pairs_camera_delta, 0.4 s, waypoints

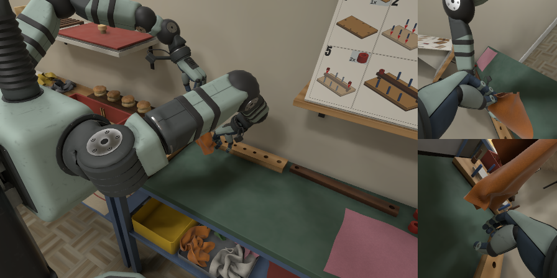R 50 33 1038, -2 81 59, -83 -34 44, 30, tips 13 18 104, 17 61 105, 3 61 105, -11 61 103. L -48 -128 867, -2 82 58, -83 -33 44, 0, tips 13 -33 105, 19 -41 105, 4 -40 106, -11 -39 102. Base. Camera 694, 2 -81 -58

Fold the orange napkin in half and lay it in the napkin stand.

R: position x=+0 y=+0 z=+0 grip=-1 thumb thumb_x=+0 thumb_y=+0 thumb_z=-1 index index_x=+0 index_y=+0 index_z=+0 middle middle_x=+0 middle_y=+1 middle_z=+0 ring ring_x=+0 ring_y=+0 ring_z=+0 | L: position x=+1 y=-14 z=-1 thumb thumb_x=+3 thumb_y=-27 thumb_z=-14 index index_x=-3 index_y=+14 index_z=-6 middle middle_x=+0 middle_y=+9 middle_z=-5 ring ring_x=+0 ring_y=+0 ring_z=+0 | base forward=+0 left=+0 turn_left=+0.0
